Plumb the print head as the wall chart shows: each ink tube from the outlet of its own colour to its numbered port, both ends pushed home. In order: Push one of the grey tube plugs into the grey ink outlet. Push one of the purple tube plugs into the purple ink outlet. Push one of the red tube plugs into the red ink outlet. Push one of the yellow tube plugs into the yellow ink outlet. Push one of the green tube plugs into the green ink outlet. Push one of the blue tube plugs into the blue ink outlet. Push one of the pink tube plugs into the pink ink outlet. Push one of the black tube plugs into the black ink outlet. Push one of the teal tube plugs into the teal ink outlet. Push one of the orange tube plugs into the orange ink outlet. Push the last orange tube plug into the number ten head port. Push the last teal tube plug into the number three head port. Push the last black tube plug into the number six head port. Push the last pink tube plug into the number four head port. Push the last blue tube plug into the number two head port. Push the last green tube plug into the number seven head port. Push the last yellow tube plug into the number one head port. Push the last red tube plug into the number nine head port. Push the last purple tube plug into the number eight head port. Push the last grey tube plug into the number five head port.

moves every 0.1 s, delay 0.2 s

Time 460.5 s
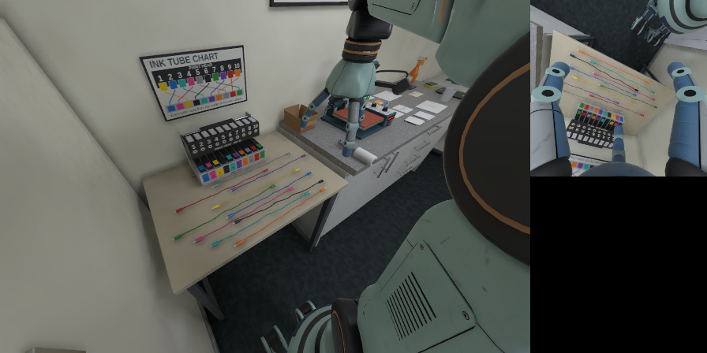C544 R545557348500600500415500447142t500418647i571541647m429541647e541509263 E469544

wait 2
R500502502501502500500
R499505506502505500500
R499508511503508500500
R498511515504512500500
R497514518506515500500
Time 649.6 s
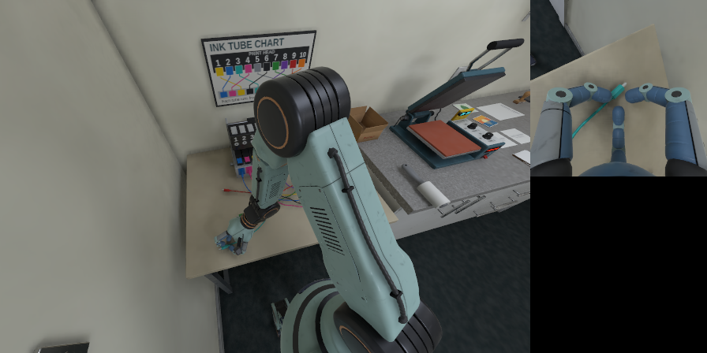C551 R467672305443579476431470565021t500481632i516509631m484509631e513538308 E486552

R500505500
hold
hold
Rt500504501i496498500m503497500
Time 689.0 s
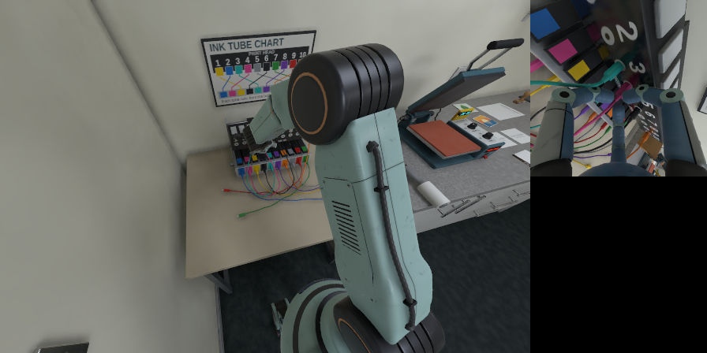C551 R500634403504572570565445553014t500484632i513507633m487507633e526529305 E486552

R500496497t500498501i502501500m499501500
R501489494m498501500
R503483490500503500500t500494501i504502500m496502500
R505482487500508501500t500495500
R508484485499512502500i504503500m495503500
R512485483499516502500i503502500
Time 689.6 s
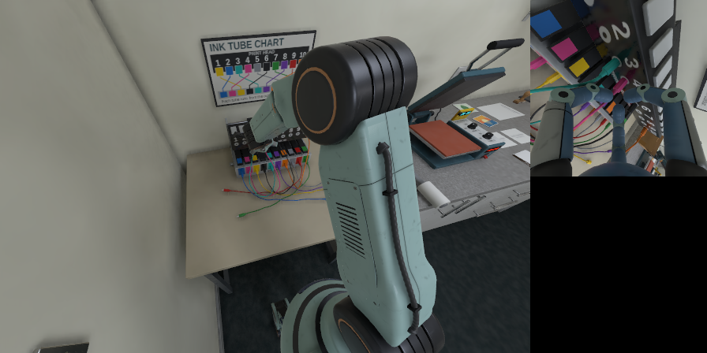C551 R501628399507572569568446549022t500479633i516509633m484509633e527525300 E486552

R513487483499518502500
R514490483499519502500
R514491483499519503500
R514491482499519503500
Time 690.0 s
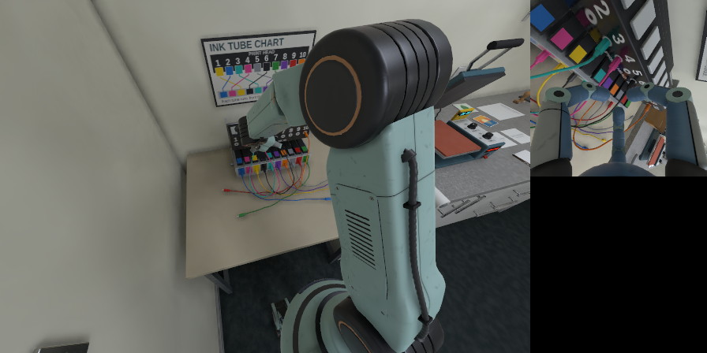C551 R507622391522573565581449531028t500478633i519511633m481511633e528521295 E486552

R516491481500519502500
R518491479500519502500
R519491477500519503500
R520490476500519503500
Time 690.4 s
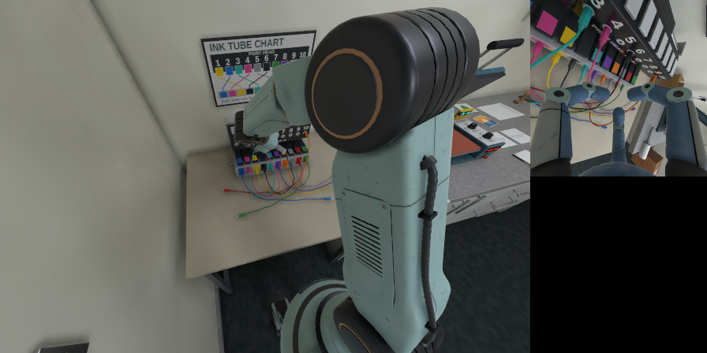C551 R515618382536575556588453507028t500478633i519511633m481511633e529519290 E486552

R523491474500519502500
R525491472501519502500
R527494471501518502500
R529497471501519502500
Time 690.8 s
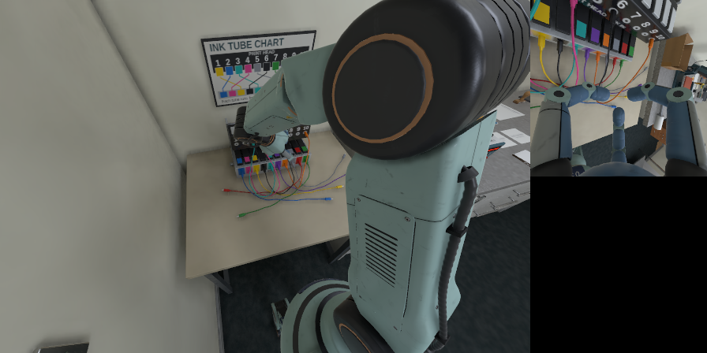C551 R525615370547576546588457481028t500478633i519511633m481511633e533515285 E486552

R532503472501519502500
R535511474501519502500
R535521479501518502500
R535531485501519502500
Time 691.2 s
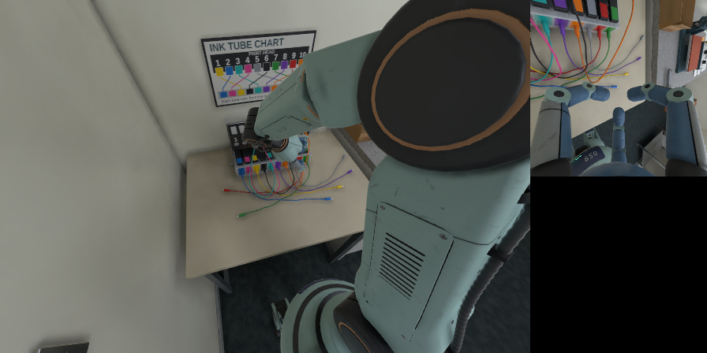C551 R537615359554577535582461459028t500478633i519511633m481511633e537512280 E486552

R532539492502519502500
R528545499502518501500
R524547503502518501500
R522549505502517502500
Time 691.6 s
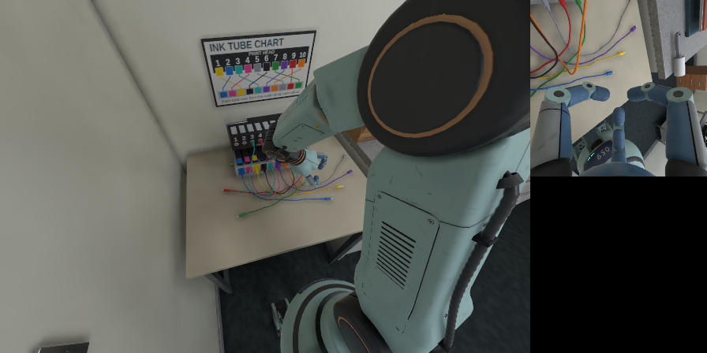C551 R552630353559578520568464436028t500478633i519511633m481511633e536517291 E486552

R522548505502516501500
R520545504502514501500
R516540503502511501500
R513533503502507501500
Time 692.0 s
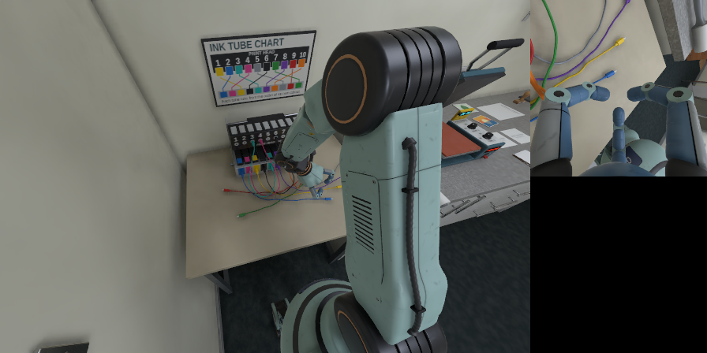C551 R562651355562578506550467420028t500478633i519511633m481511633e536530309 E486552

R510526502501504500500
R506519501
R504512500
hold
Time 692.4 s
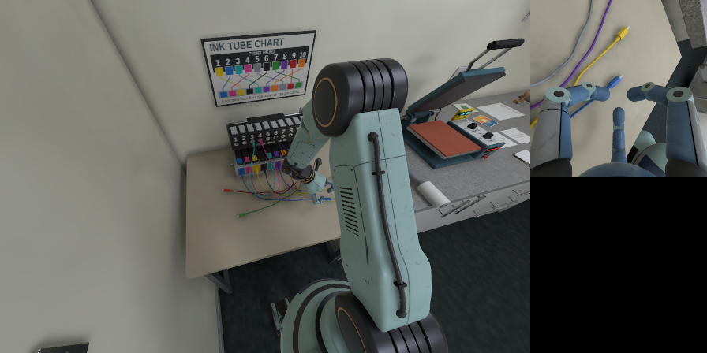C551 R567664356562579501542468415028t500478633i519511633m481511633e536539318 E486552

R500501500
hold
hold
R500500500
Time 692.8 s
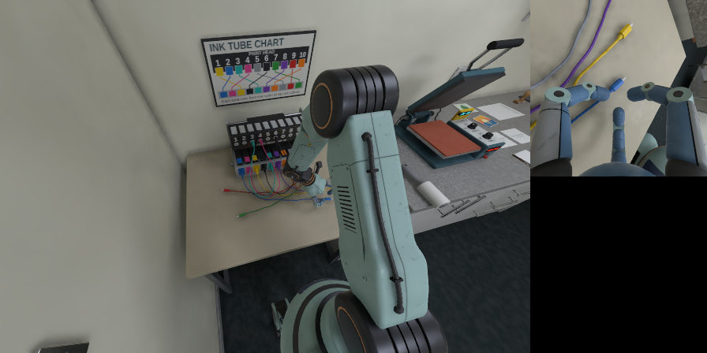C551 R567667356562579502542469415028t500478633i519511633m481511633e536540319 E486552

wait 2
R505504501t500502500i499499500m502499500
R510508502500501500500
R510511502
R507512501
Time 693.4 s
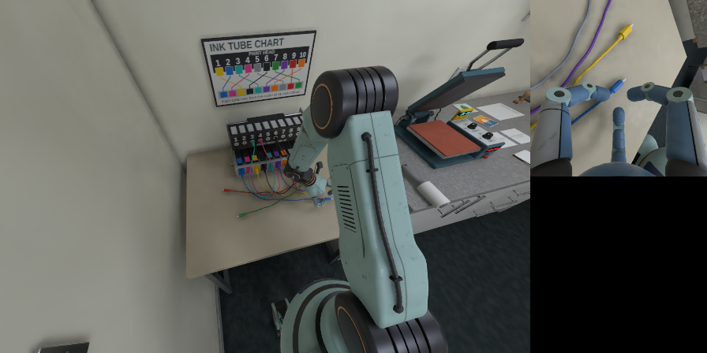C551 R570668356562579501542469415026t500479633i518510633m482511633e537541321 E486552

R503512500
R501510500
R500507500
R500504500
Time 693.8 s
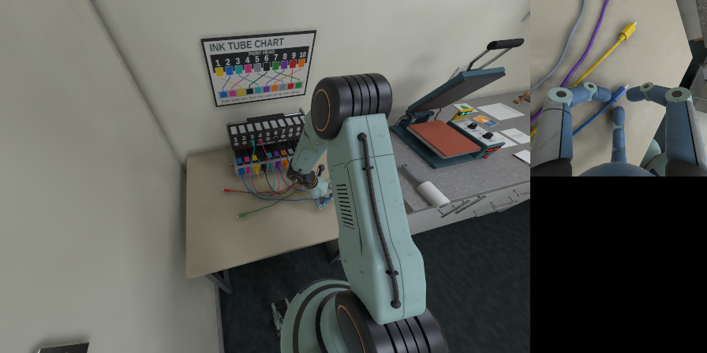C551 R572673357562579501541469414024t500480632i518510633m483510633e538545324 E486552

R500504500
R500504500500500500500t500498501m499499500
hold
Rt500497501
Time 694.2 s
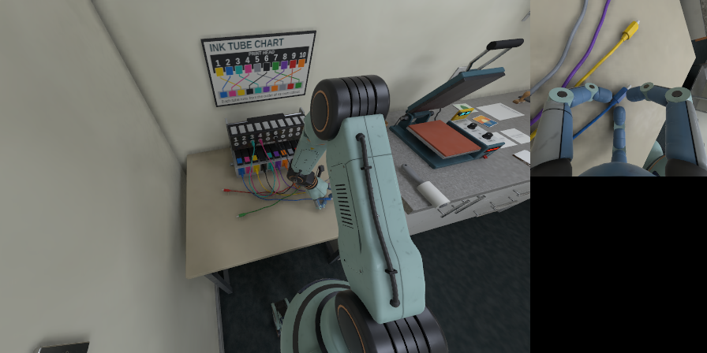C551 R571674357561579502541470414023t500481632i518510633m484511632e538545324 E486552

Rt500503501i495498500m503496500
Rt500504501
Ri495497500
Rt500504500i495497499m503496500
Rt500504501i495497500m503497501
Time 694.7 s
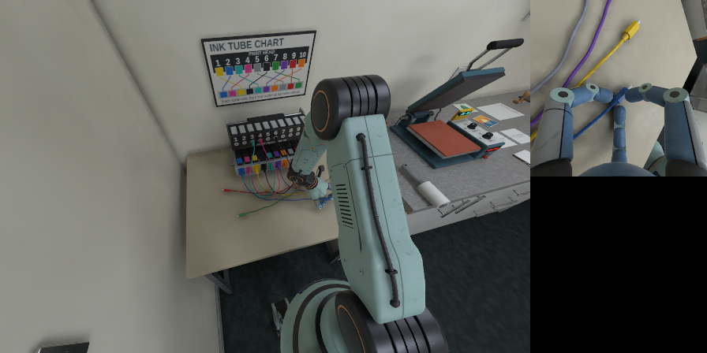C551 R571674357561579502542470414016t500484632i514509633m487510632e538545324 E486552

Rm503497501
R501502499t500504500i496497500m503497500
Rt500502498i497498498m502497498
Rt500503497i495497496m504496496
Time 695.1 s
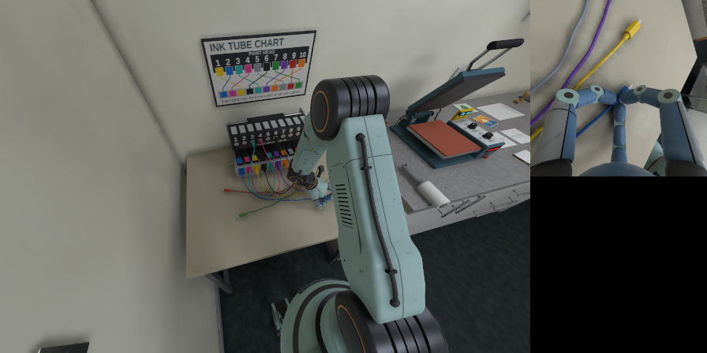C551 R571674357561579502542470414008t500488633i510506633m490508633e538545324 E486552

hold
hold
R501499500i497499499m503497498
R501496500
R501493500t500503498m503497498
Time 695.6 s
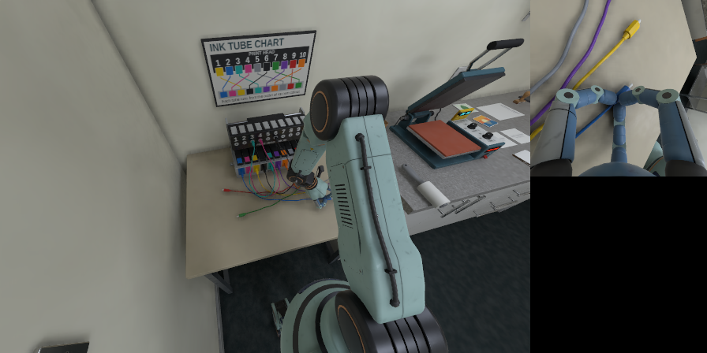C551 R571674357562579502542469414005t500488632i507504630m491506632e538545324 E486552

R500491500t500504498i498499500m504496497
R500491500t500505497i498499499
R500493500t500506497i497498499m505495496
R500496500t500506496i496498498m506494495
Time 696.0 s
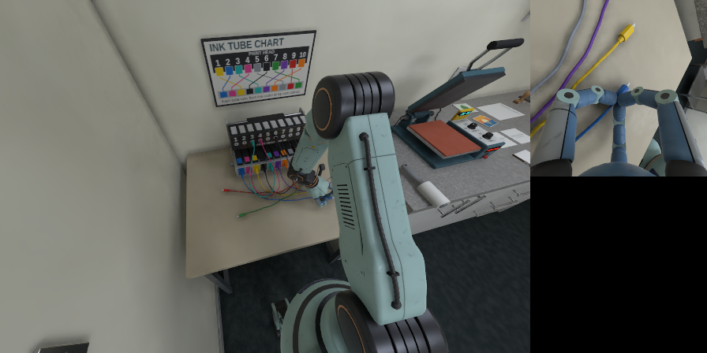C551 R571670357562579502542469414004t500489632i507504631m491507632e538542322 E486552

Ri494497496m507495495
Rt500506496i494496495m508494494
hold
R499500498t500507496i494496495m509494493
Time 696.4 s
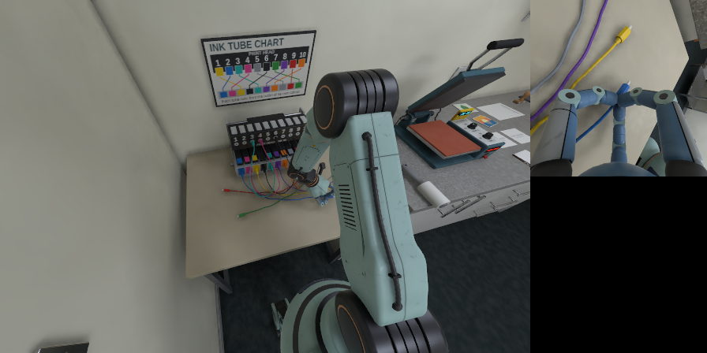C551 R572669357562579502541469414001t500490632i505503630m492506632e539542321 E486552

R498499491500499500500
R496497483500498500500
R492493474500495500500
R487490471500491499500
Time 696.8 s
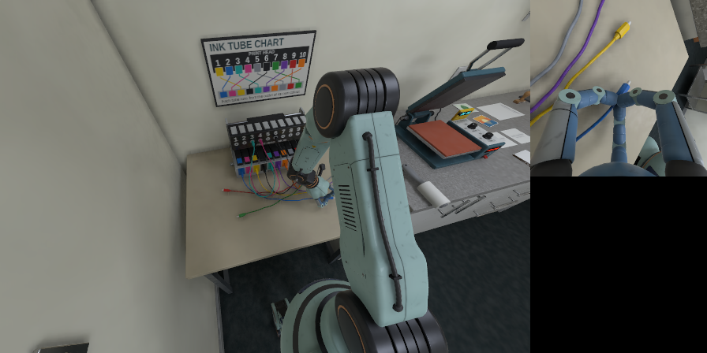C551 R570669353562579503543469415001t500490632i505503630m492506632e538540320 E486552

R480484479500487498500
R475479491500485498500
R473476501500483498500
R474476507500482498500i493496495m509493493
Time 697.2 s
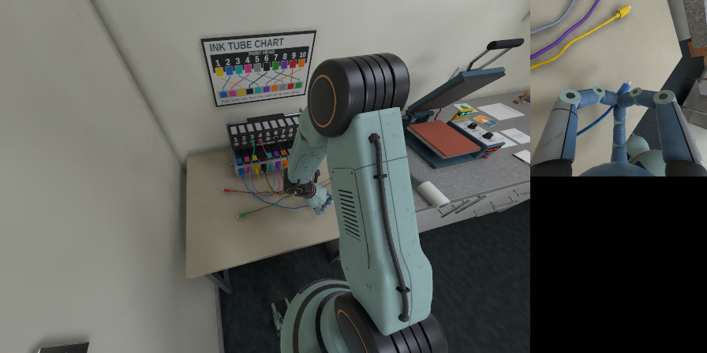C551 R562662344562577515557469424001t500490632i505503630m492506632e532532310 E486552

R474476510500482498500
R474476512500483498500
R474477514501483498500t500507495
R474477515501482498500
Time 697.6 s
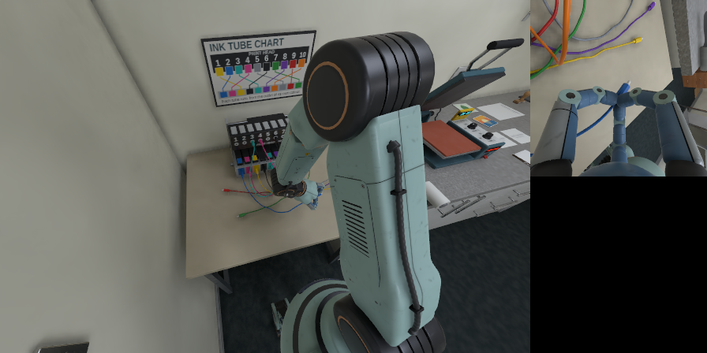C551 R551651349558575531574467442001t500490632i505503630m492506632e530524300 E486552

R474478516501482498500
R473479516502482499500
R472480516502482499500
R472482516502483499500
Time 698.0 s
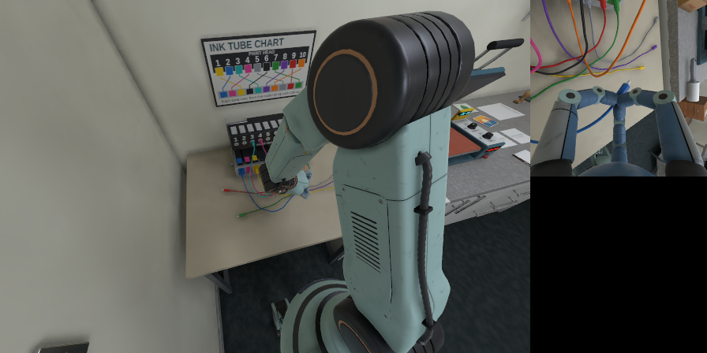C551 R539641356549573548587466464001t500490632i505503630m492506632e530520292 E486552

R470484517502482499500
R470486517502482499500
R469488518502482499500t500508495m510493492
R469490518502482499500
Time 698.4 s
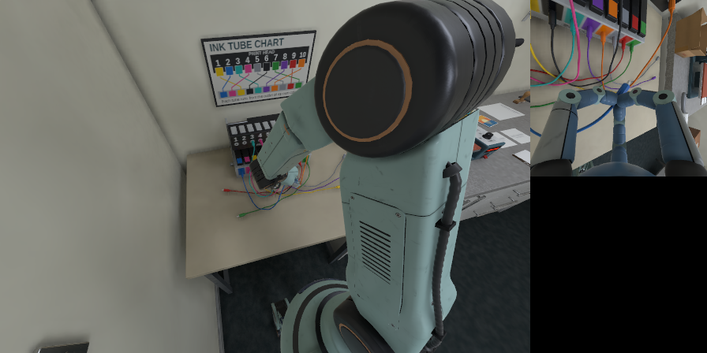C551 R524634365534570562593464490001t500490632i505503630m492506632e530517288 E486552

R468493518502482500500i492495494m511492491
R468496518502482500500t500510494i490494493m512491490
R469499518502482500500t500511492i489493491m514491488
R468501519502482500500
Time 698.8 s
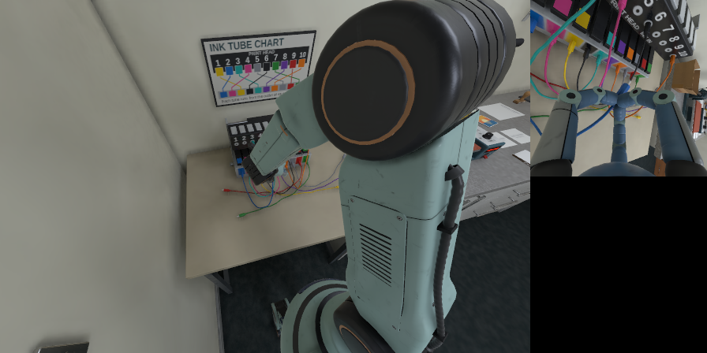C551 R509631373517568571592463514001t500491633i505503631m492506633e529518288 E486552

R468502519502482500500m514490488
R469503519502482501500
R470504520502483501500
R472504522502486501500
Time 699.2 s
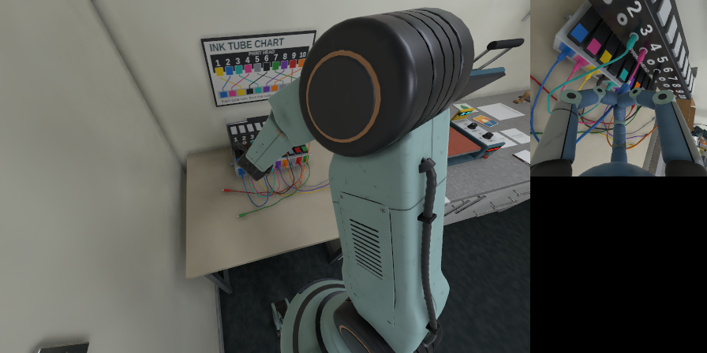C551 R496631381500566575586462534001t500491633i505503631m492506633e526521292 E486552

R476505522501490501500
R481505521501494501500
R488504517501497501500
R493503512t500510493i490494492m512491489
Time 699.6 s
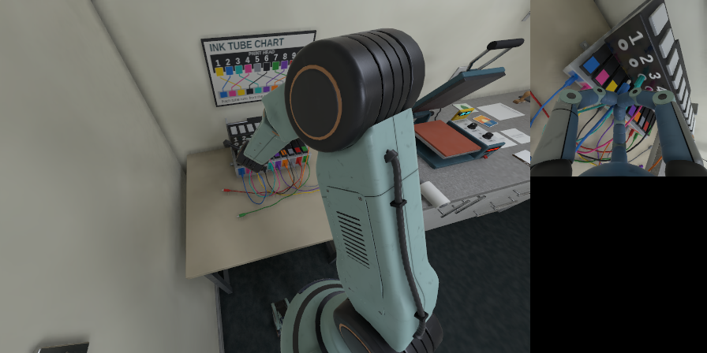C551 R485634391487565575580462547001t500491633i505503631m492506633e523526299 E486552

R497502507500499500500t500509494i492495494m511492491
Rt500508494
R500500501
hold
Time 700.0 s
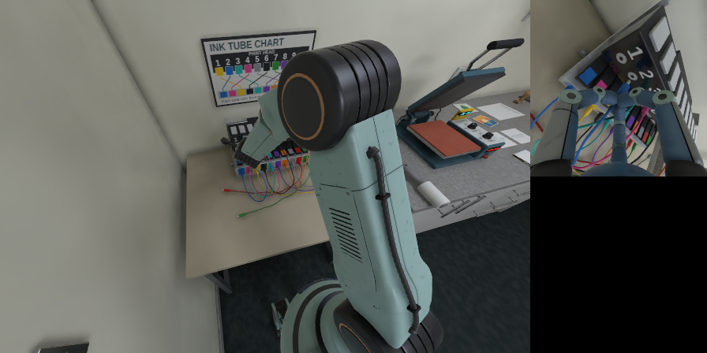C551 R483634394486565575579462548001t500491633i505503631m492506633e522527301 E486552

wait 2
R500500501
R500501503
R500501504
R499501504
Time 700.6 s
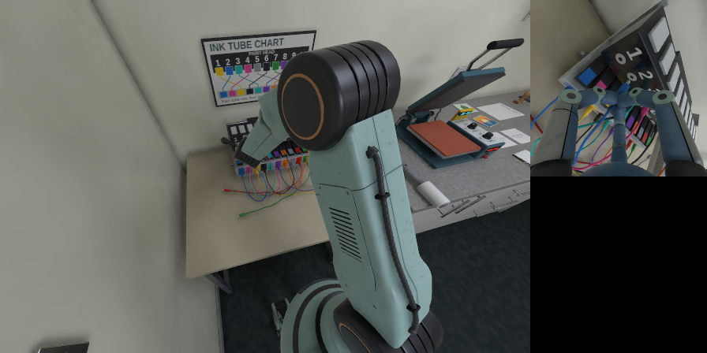C551 R483634394486565575579462548001t500491633i505503631m492506633e522528301 E486552

R499500505
R498500506
R498500507
R498500508
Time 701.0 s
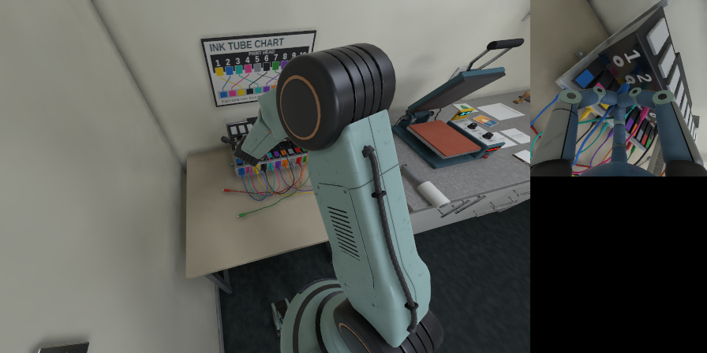C551 R483635396486565575579462548001t500491633i505503631m492506633e522529303 E486552

R498499510t500510493i491495493m512492490
R498500511t500511493i490494492m513491489
R498500511t500512492i489493491m515491488
R498500512
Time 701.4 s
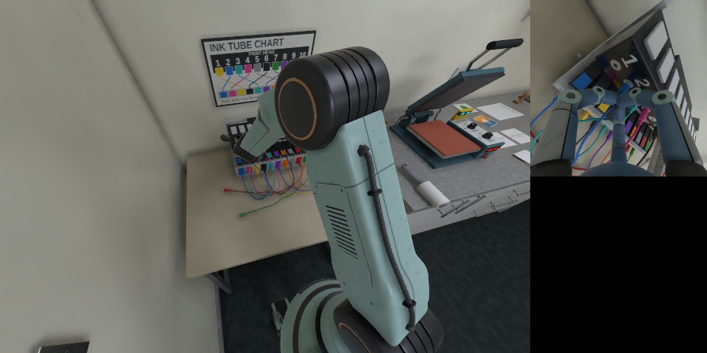C551 R482635399486565575579462548001t500490633i504503630m491506633e521530304 E486552

R498501510
hold
R499501505
R500501502
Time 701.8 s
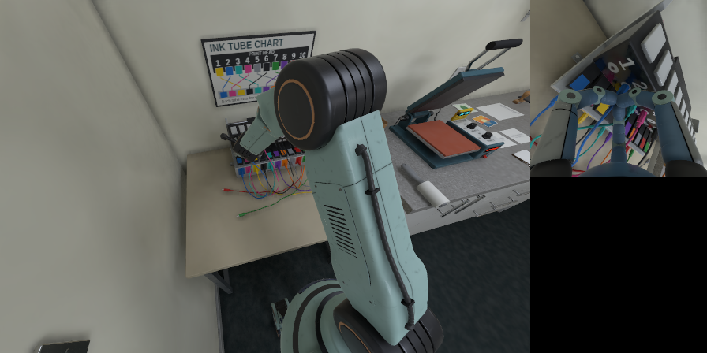C551 R482634400486565574579462548001t500490633i504503630m491506633e521530305 E486552

R501501500
R501501499
R501501498
hold
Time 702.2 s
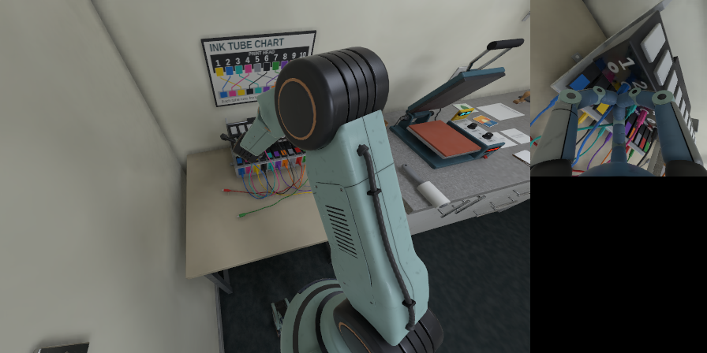C551 R482634399486565575579462548000t500491633i504503631m492506633e522530304 E486552

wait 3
Rt500511492i489494491m513491488
Rt500504495i497498496m507495493
Rt500497498i505503500m498500497
Rt500495499i508504501m495501499
Rt500494500i508505502
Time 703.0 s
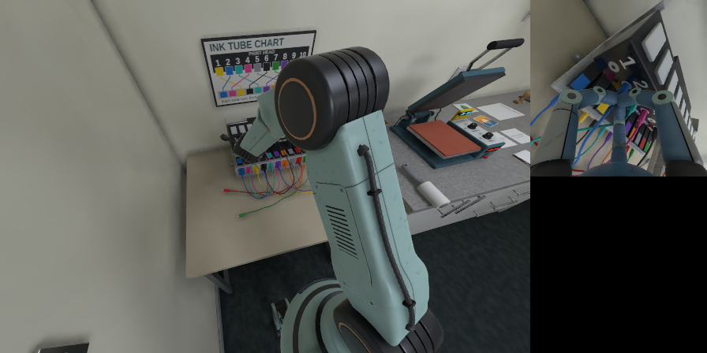C551 R482634398486565575579462548001t500491633i505503631m492506633e522530303 E486552

Rt500496501i505503502m494502501
Rt500499501m495502501
hold
hold
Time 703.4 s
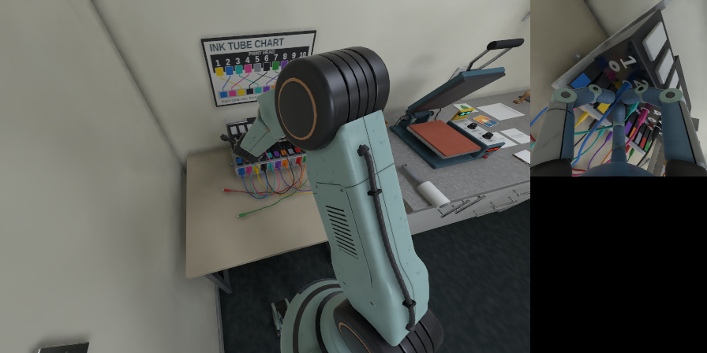C551 R482635398486565575579462548013t500485633i513507632m488507632e522530303 E486552

Rm497500502
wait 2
R501493496t500498500i502501500m496501501
R502485491t500494500i505503500m493504501
R503480482i505503500m493505500
R504482473500498500500t500495499i505503500m497503499
